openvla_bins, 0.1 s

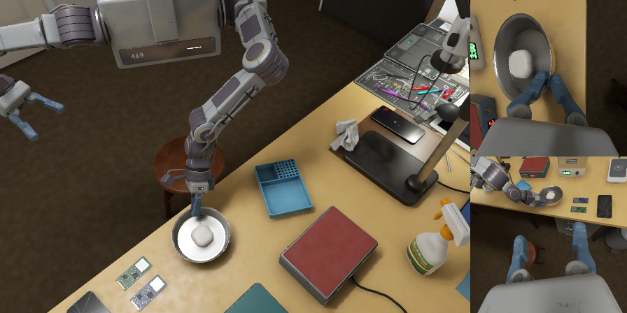R -414 -77 795, 76 59 28, -37 74 -56, 72. L -107 144 975, -9 96 28, -31 -29 91, 3. Base. Camera 1662, 0 -60 -80

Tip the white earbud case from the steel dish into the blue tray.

128 128 128 128 128 128 255 131 118 120 129 122 121 0 128 128 128
